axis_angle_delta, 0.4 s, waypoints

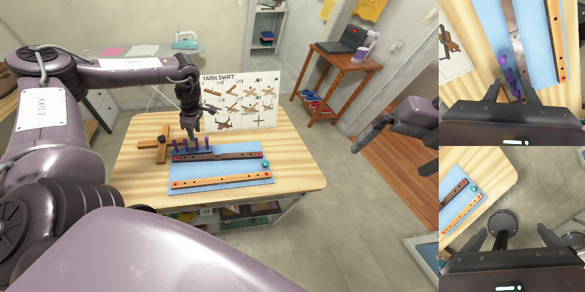R 453 -189 375, 0 0 -100, 0 -100 0, 110. L 487 355 149, 0 0 -100, -98 -17 0, 48. Base. Head 28 51. Camera 123 37 642, 56 30 -78, 47 -88 0

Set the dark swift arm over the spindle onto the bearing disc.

right position: 0.0 0.0 0.0; rotation: 0.98 0.20 -0.07 0.1
left position: 1.4 -8.1 -2.6; rotation: -0.01 0.01 1.00 16.8
base: 0.0 0.0 0.0
